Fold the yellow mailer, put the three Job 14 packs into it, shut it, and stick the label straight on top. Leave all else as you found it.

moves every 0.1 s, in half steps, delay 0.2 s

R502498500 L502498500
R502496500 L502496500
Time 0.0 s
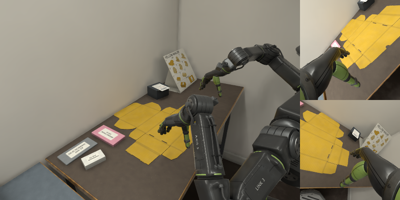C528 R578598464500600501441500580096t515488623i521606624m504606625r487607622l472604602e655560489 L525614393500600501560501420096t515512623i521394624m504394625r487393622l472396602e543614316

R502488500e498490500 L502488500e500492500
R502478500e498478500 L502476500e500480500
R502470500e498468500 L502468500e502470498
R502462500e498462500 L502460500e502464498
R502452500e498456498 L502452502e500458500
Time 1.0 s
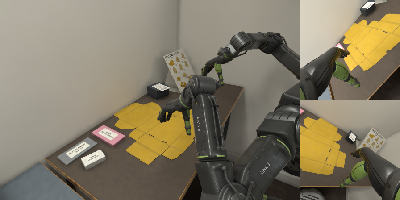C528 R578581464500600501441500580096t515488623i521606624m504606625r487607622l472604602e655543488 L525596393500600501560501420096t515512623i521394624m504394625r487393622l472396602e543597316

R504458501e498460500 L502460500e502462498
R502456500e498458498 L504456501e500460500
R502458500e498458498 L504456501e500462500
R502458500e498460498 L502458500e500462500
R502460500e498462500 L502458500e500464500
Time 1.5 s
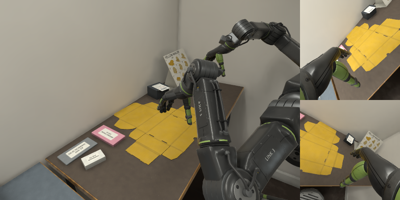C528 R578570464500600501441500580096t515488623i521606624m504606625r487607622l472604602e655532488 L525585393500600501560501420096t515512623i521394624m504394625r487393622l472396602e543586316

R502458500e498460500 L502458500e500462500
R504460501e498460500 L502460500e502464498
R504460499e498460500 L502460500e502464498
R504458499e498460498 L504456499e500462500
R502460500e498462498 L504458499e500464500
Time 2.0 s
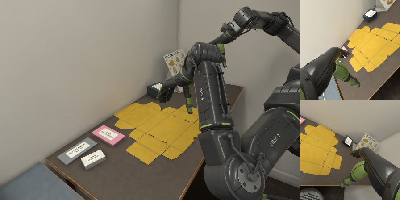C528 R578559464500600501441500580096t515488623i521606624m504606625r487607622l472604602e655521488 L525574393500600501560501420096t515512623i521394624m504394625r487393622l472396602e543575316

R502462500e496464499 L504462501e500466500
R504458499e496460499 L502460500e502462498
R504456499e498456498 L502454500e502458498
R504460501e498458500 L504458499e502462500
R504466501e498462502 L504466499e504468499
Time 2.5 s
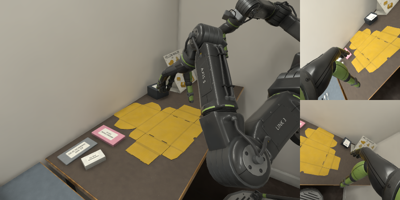C528 R578547464500600501441500580096t515488623i521606624m504606625r487607622l472604602e655510488 L525562393500600501560501420096t515512623i521394624m504394625r487393622l472396602e543564316

R502476498e496472501 L502476500e505478497
R502486498e496486499 L502486500
L504494499
hold
R504496499
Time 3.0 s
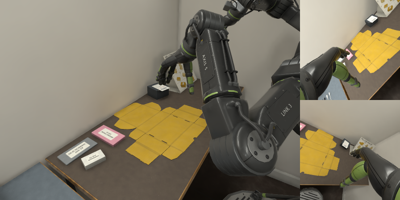C528 R578543464500600501441500580096t515488623i521606624m504606625r487607622l472604602e655504489 L525558393500600501560501420096t515512623i521394624m504394625r487393622l472396602e544558316

hold
hold
B499501504
B497504515
B494508530
B492511546
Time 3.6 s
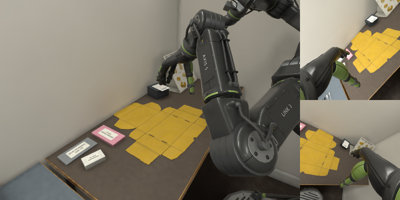C528 R577543463500600500440500580096t515488623i521606624m504606625r487607622l472604602e653504488 L525558392500600500561500420096t515512623i521394624m504394625r487393622l472396602e545558313

B489514557
B487516565
B486517568
B487517567
B488516562
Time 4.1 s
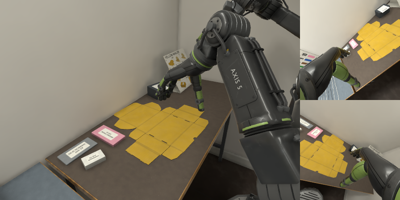C528 R562543437500600501425500566096t515488623i521606624m504606625r487607622l472604602e629504475 L525558356500600501575501434096t515512623i521394624m504394625r487393622l472396602e562559281

B489513554
B492510541
B495507527
B498503511
hold
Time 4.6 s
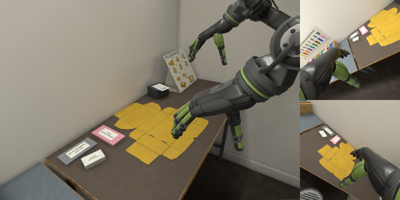C528 R552542408500600501413500550096t515488623i521606624m504606625r487607622l472604602e612504462 L532558322499600501587501451096t515512623i521394624m504394625r487393622l472396602e581558258

hold
hold
hold
hold
hold
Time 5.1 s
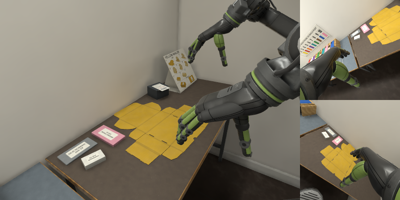C528 R552543408500600501413500549096t515488623i521606624m504606625r487607622l472604602e612504461 L532558321500600500587501451096t515512623i521394624m504394625r487393622l472396602e581558258

hold
hold
Rt500506501i501509496m500492500r500494500l500495503
Rt499517502i502509496m500481501r500485502l499488506
Rt499530503i503508497m499481501r498481503l496483507
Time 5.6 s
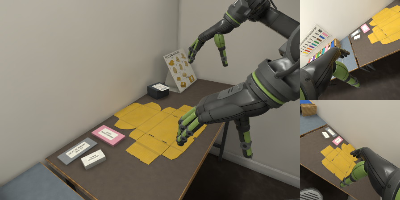C528 R552542407500600501413500549096t515488623i521606624m504606625r487607622l472604602e612504461 L532558321500600501587501451096t515512623i521394624m504394625r487393622l472396602e581558258

Rt500541500i502508496m498486502r496481501l496483506
Rt502543494i502507496m500482497r498481500l498483504
Rt506543486i501507496m501482497r500482498l499483502
Rt508540479i501509494m502482496r502482497l502483501
Rt508534474i501511493m501483494r502483496l504484500
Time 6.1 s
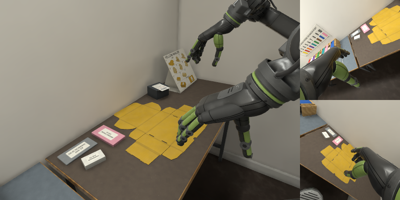C528 R552543407500600501413500549046t515537623i524617619m503579625r485579623l468580611e612504461 L532558321500600501587501451096t515512623i521394624m504394625r487393622l472396602e581558258

Rt507528473i501510493m501484493r502483494l506485498
Ri501510492m500485492r502484493l506485497
Ri501508493m500486491r502485492l506486496
Ri501508492m500487490r502486491l505486495
Ri501508491m501488489r502487490l505487494
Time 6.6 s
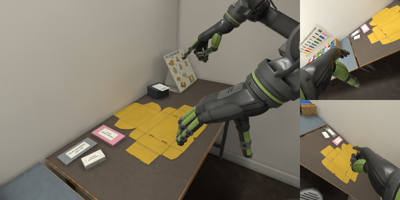C528 R552542407500600501413500549000t526582589i526632608m505553616r488552616l474555610e612504461 L532558321500600501587501451096t515512623i521394624m504394625r487393622l472396602e581558258

Rt504499500i501507492m501489489r502488489l504487493
R506496501t505499500m500490488r502489488l506488492
Rt505500499m500491487r501490488l507490492
Rt505500499i500501499m500492487r501491487l507493493
Rt502500500m500494488r501492487l506497495
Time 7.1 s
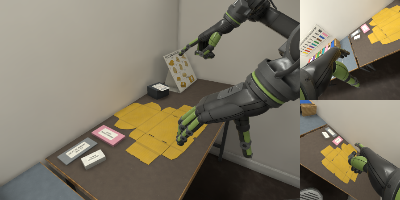C528 R552542407500600501413500549000t530583588i527643597m505535598r491532599l476536601e612504461 L532558321500600501587501451096t515512623i521394624m504394625r487393622l472396602e581558258

R504498501t498500501m500497490r501495489l504498495
Rt495500501m500500492r500498491l503498495
Rt495500500m500501494r500500493l504499496 Lt522487500i501490496m500485496r498483493l497493495
Rt496500500m500502495r500501494l503499495 Lt522479501i502492496m500481494r497482492l496495497
Rt497500500m500502495r500501494l503499495 Lt519464502i503493497m500481494r497483492l495495497
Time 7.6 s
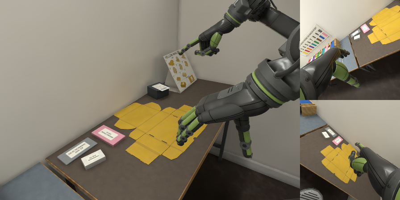C528 R552542407500600501413500549000t530584588i527644597m505528581r492524582l482530592e612504461 L532558321500600501587501451096t515512623i521394624m504394625r487393621l472396602e581558258

Rm500502495r500501494l503499495 Lt509464499i502493496m501482491r497484489l496495496
Rm500503495r499502495l503499495 Lt506471498m500484491r498484488l497495496
Rm500503495r499502495l502499495 Lt507483497i501493496m500486492r498485487l498495496
Rm500503496r499502495l502499495 Lt508493497i501493496m500491494r499490491l498495496
Rm500503496r500503495l502500495 Lt508497497i501493496m500493496r499494494l498495496
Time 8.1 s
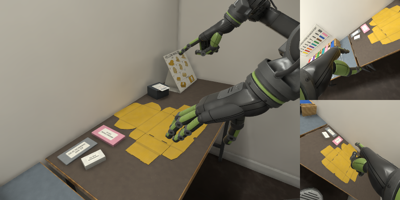C528 R552542407500600501413500549000t526584587i527644597m505532573r492526573l483528586e612504461 L532558321500600501587501451078t541467624i524386621m504363613r483363605l466389598e581558258

Rm500503496r500503496l502500495 Lt508498497i501493496m500494496r500497497l498495495
Rm500503496r500503496l502500495 Lt507499497i501493495m500495497l498495495
Rm500504496r499503496l502500495 Lt510499496i501493495m500495496l498496495
Rm500504497r499503496l502500495 Lt521497489i500493495m500495496l498496495
Rr499503497l501500495 Lt527495485i500493495m500496496l498496495
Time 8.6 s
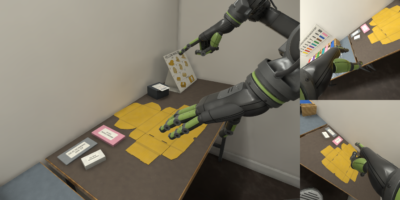C528 R552542407500600501413500549000t526584587i527644597m505537567r491531565l483527579e612504461 L532558321500600501587501451081t553462620i525380618m504352607r482355597l464381591e581558258

Rr499504497l501501495 Lt525494483i500493495m500497497
Rr499504497l501501496 Lt523492480i501493495l499495495
Rl501501496 L506496501t520491477i501493495l499496495
Rl501501496 Lt517490475i501493495
Rl501501496 Lt512488475i501493495l501500500
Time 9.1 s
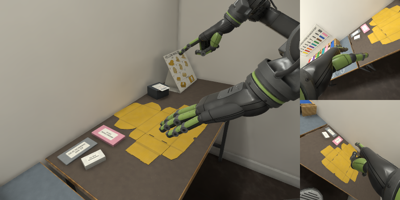C528 R552542407500600501413500549000t526584587i527644597m505540564r490537559l483528571e612504461 L533558321500600501587501451078t589454596i525374614m504347602r482355597l462377586e581558258

Rl500502496 L504496501t507490480i501494494l501501501
Rl500502496 Lt503494488i501494494
Rl500502496 Lt501497494i500494494
Rl500502496 L500498500t500499499i500494494
Rl500502496 L493500495504498501500i500494494
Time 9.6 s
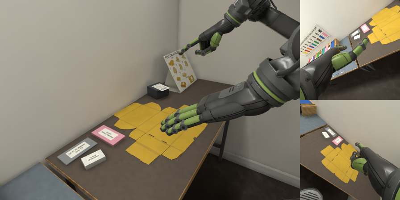C528 R552542407500600501413500549000t526584587i527644597m505540564r490537559l482530566e612504461 L533558321500600501587501451067t605439565i526367609m504347602r482355597l462377585e581558258

Rl500502496 L484504489508494499500t501501500i501494494
Rl500502496 L473508481511490498500t502502499i501494494e501530508
Rl500503496 L462516475513488496500t502503499i501494494e500542512
L452526471517488495500t502503499i501494493e499554518
Rl500503497 L446538472519488493500i501495493e498560522
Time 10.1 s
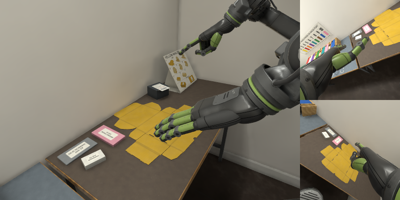C528 R552542407500600501413500549000t526584587i527644597m505540564r490538559l480533560e612504461 L528560318501600507590502456071t607440564i526361603m504347602r482355597l462377585e582564259

Rl500503497 L441552475520486491500e492564531
L436566485520488489500i500496495e489568541
Rl500502498 L433582498521492487500e480572555
L434594519519494487500e474570567
L435606545515500484500t500499500i500499499e466566579
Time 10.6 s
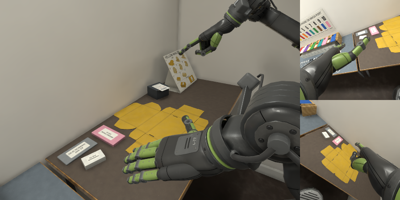C528 R552542407500600501413500549000t526584587i527644597m505540564r490537559l479537555e612504461 L511574312509596527594501467076t608443563i527356597m504347602r482355597l462377585e579582269

L438608574511506484500e458558590
L445606604509512485500e454548600
L455596628504518489500t500500499e453536607
L466582648497524491500e449520615
L476566660493528495500e449506617
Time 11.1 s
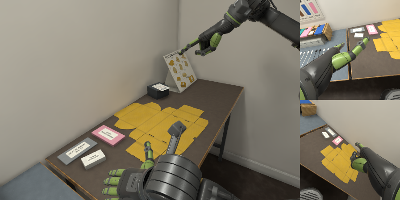C528 R552542407500600501413500549000t526584587i527644597m505540564r490537559l479538555e612504461 L493606336528589537590489459076t608442563i527355595m504347602r482355597l462377585e567596295

L485546664490532500500e453492616
L496528662487534504500e458480612
L504514651484534507500e463470605
L509502634482532511500e471464596
L510492617481530515500
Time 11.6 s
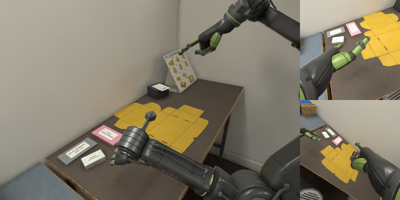C528 R552542407500600501413500549000t526584587i527644597m505540564r490537559l479538555e612504461 L489618375539590519575481437076t608442562i527355595m504347602r482355597l462377585e554592326

L511486597483526515500
L510482579483522513500
L508482560486518512500
L507484544490514510500
L506488525495508507500
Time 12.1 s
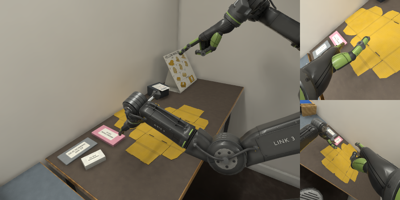C528 R552542407500600501413500549000t526584587i527644597m505540564r490537559l479538555e612503461 L491616402530595494559476423076t608442562i527355595m504347602r482355597l462377585e550582345

L504494511497504504500
hold
hold
hold
hold
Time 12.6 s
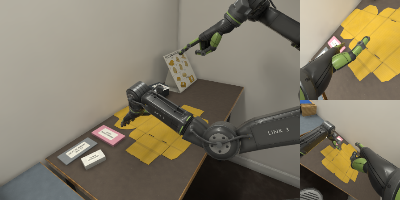C528 R552542407500600501413500549000t526584587i527644597m505540564r490537559l479538555e612503461 L491615407525596488555476420076t608442562i527355595m504347602r482355597l462377585e549580348

L504496501
R504500501498500500500
R507502497496498497500
R510508490491496494500
R513512484487494492500
R518516481482492489500e500514510
R521518475476490486500e502516514
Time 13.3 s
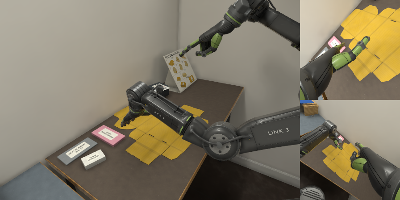C528 R553544406503600496412505547000t526584587i527644597m505540564r490537559l479538555e611506462 L491615407525596488556476420076t608442562i527355595m504347602r482355597l462377585e549580348

R526518470471490483500e499524518
R529516462465488480500e497528520
R534514457461486479500e496534522
R539508454455486478500e498538524
R543500451450488475500e501540527
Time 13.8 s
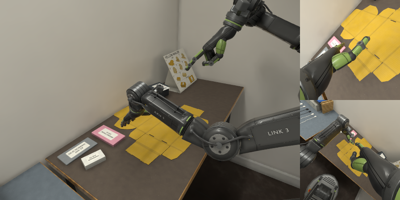C528 R560549396521594471411530533000t526584587i527644597m505540564r490537559l479538555e611512467 L491615407525596488556476420076t608442562i527355595m504347602r482355597l462377585e549580348

R544486449446488474500e501544527
R543474451440490473500e503546527
R543460455436492470500e507550530
R537444462432496470500e505558527
R529430473428500469500e511560530
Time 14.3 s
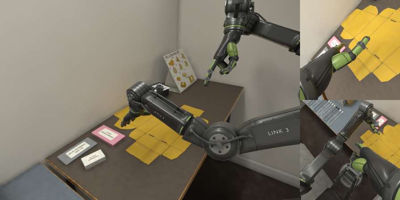C528 R572545381545561435420560500000t526584587i527644597m505540564r490537559l479538555e612523474 L491615407525596488556476420076t608442562i527355595m504347602r482355597l462377585e549580348

R521418487425504466500e513564529
R507408505423508466500e519564530
R494404525421512464500e520564526
R478404545422516460500e522566524
R460410568422522458500e530568526
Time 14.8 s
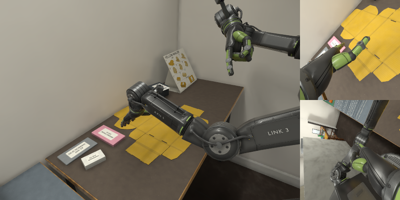C528 R577521376551490414439566456000t526584587i527643597m505540564r490537559l479538555e617539482 L491615407525596488556476420076t608442562i527355595m504347602r482355597l462377585e549580348

R444424590423526452500e533572522
R432440608426528448500e537568521
R423466625428530447500e540566517
R417496638431530441500e544566516
R416524644436530436500e545562512
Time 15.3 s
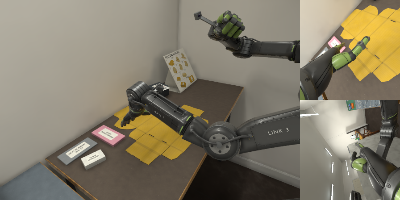C528 R561498399512421440450547427000t526584587i527643597m505540564r490537559l479538555e626556488 L491615407525596488556476420076t608442562i527355595m504347602r482355597l462377585e549580348

R415558646439532432500e547558510
R419588648442530427500e551554509
R425620651441528419500e548550504
R432646657440530412500e544544502
R447654649442530415500
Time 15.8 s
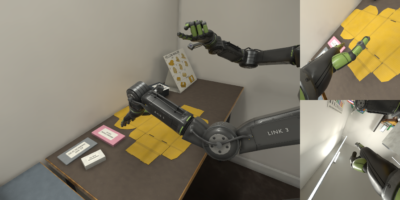C528 R534512442445416497453533418000t526584587i527643597m505540564r490537559l479538555e640570491 L491615407525596488556476420076t608442562i527355595m504347602r482355597l462377585e549580348

R463652642443530419500
R480638637444532427500e509516495
R496622629444534435500e495514491
R509612623442538439500e488510490
R521602613443542443500e481504491
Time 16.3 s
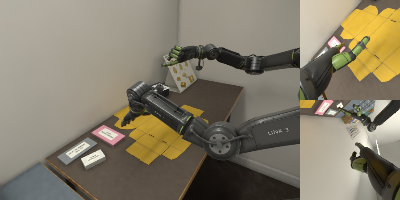C528 R522555484413487547451523416000t526584587i527643597m505540564r490537559l479538555e645577491 L491615407525596488556476420076t608442562i527355595m504347602r482355597l462377585e549580348

R533596599444544450500e479504490
R544588583445544454500e479502490
R553584568447544456500e477500490
R558576551448544458500e477500490
R562570537450542461500e477502490
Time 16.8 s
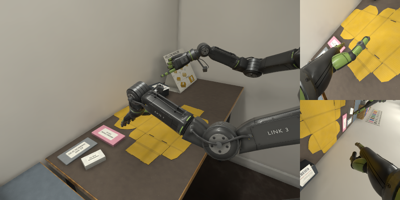C528 R531585513446556564428510431000t526584587i527643597m505540564r490537559l479538555e642578488 L491615407525596488556476420076t608442562i527355595m504347602r482355597l462377585e549580348

R559560523456538464500e479498492
R559554510457536466500e481498493
R557546502461534469500e481498493
R551538497465530469500e483494493
R546530494470526472500e483496493
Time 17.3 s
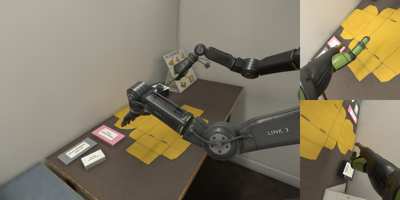C528 R549605520493591541411513456000t526584587i527643597m505540564r490537559l479538555e638579486 L491615407525596488556476421076t608442562i527355595m504347602r482355597l462377585e549580348

R541524489476522477500e485498493
R535520488477518480500e489496494
R528512489482514485500e489496496
R522508490486512487500
R516506491492508490500
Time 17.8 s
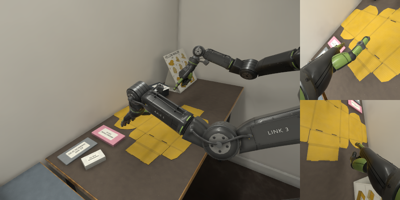C528 R561614518521597514407524472000t526584587i527643597m505540564r490537559l479538555e636579485 L491615407525596488556476421076t608442562i527355595m504347602r482355597l462377585e549580348

R509500494495504495500
R505498497
hold
hold
hold
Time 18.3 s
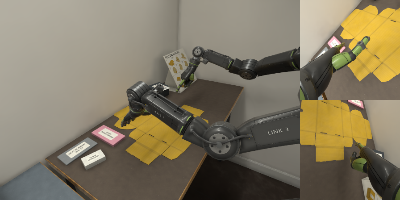C528 R564615516527596507407528475000t526584587i527643597m505540564r490537559l479538555e635579485 L491615407525596488556476421076t608442562i527355595m504347602r482355597l462377585e549580348

hold
R501498496
R499496494
hold
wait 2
R502544498 L502540498
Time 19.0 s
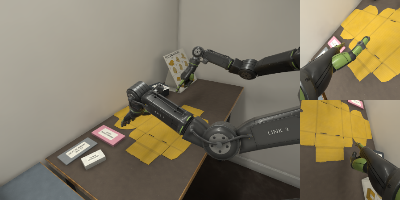C528 R563615516527596507407528475000t526584587i527643597m505540564r490537559l479538555e635579485 L491615407525596488556476420076t608442562i527355595m504347602r482355597l462377585e549580348

R504590499 L502582500
R507608497 L502600502
R504598499502500500500 L502590502
R504570499 L502564500
R503538496 L502538498
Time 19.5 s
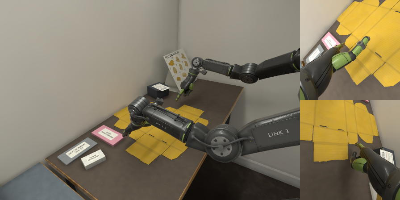C528 R564636516527596507407528475000t526584587i527643597m505540564r490537559l479538554e635585481 L491634408526596488555475421076t608442562i527355595m504347602r482355597l462376585e552584350

R503524496 L503524496
R505522495 L505522497500500502500
R511512486 L512512500
R520506479i500499502 L522504500
R517504483i501497504 L527500499m501501502
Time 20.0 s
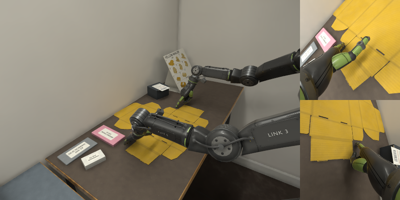C528 R564644515526596507407527475000t526584587i526645595m505540564r490537559l479538554e636587480 L492642409525596488556476421077t608442562i527355595m504346600r482355597l462376585e554586350

R512502490i502493507 L529500499m501503504
R521500483501498496500i504495506 L535500488500498498500m502505506
R539502472501494496500i505495506 L543500475m502506507
R551502466501492496500i505492507 L548500468500496498500m502507508
R551502464501492496500i504494506 L548500468498496498500t500499500m501507508
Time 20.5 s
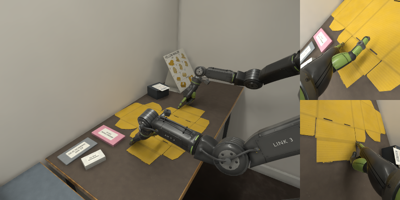C528 R571644510525597508407526473000t526584587i528645595m505540564r490537559l479538554e644593480 L501642406524596490557477421076t608442562i527355595m505347602r482355597l462376585e559596343

R549502466501492496500i502496504 L546500468498496498500
R548504468501492496500i499496504 L544502469498496498500m498504504
R550504468i497497504 L544502469498496498500t500500499m497501499
R550502468i496496505 L546502470497496495500m496497495
R552502469i496496505 L544500467497496495500m497496493
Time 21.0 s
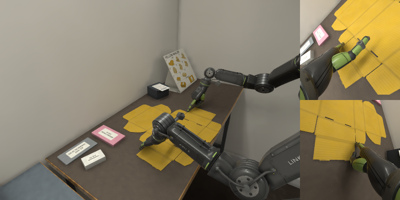C528 R581644502524597510409525469000t526584587i527643597m505540564r490537559l479538554e660598479 L512642399524597491561478424075t608441562i527355595m504349604r482355597l462376585e567605332

R552502471i499495505 L544500469498496498500m499496494
R552502471i503495505 L546500470m501498498
R552502471i507495506 L546498470m504505508
R552502469i511495505 L546498471m505505508r500501501
R548502470i512495504 L548498472m505505507
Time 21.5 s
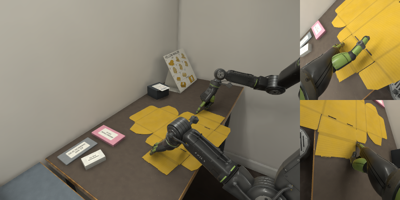C528 R594644495524597510409525468000t526584587i524643597m505540564r490537559l479538554e674600478 L524642391525596491563477426077t608441561i527355595m503343597r482355597l462376585e576611322

R532502481i510496502 L548500470m503508509
Ri505497502 L548502470m500509510
R505502497i496499502 L548502472m496509509
Ri488500502 L545502473m493508508
Ri486500502 L528504481499500496500m492506505
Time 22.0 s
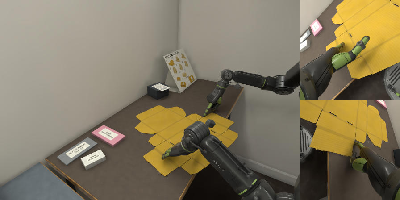C528 R600644491524597509409526468000t526584587i534642597m505540564r490537559l479538554e681600477 L537642383524597491563478426075t608441561i527355595m507348603r483356598l462376585e584614313

Ri486499502 L512504490m493504503
Ri488499500 Lm496502501
Ri494504494 Lm500501500
R502498500i502505493 L496502497m504499499
R497484508i513504494 L490488500m507499499
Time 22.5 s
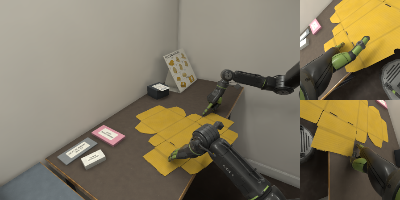C528 R601644491524597509409526468000t526584587i517646594m505540564r490537559l479538554e681600477 L541642381525597492563478425075t608441561i527355595m501348602r483356598l462376585e587614310

R487472514500498498500i514501498 L489474504m509500501
R482480519497494504500i507498503 L527476507500500502500m505500501
R482496519497488508500i500499502 L576488507503502509500m499500500
R482502519494486509500i497499501 L599492505504502511500m495500500
R480502519494486509500i498498502 L601492506504502511500
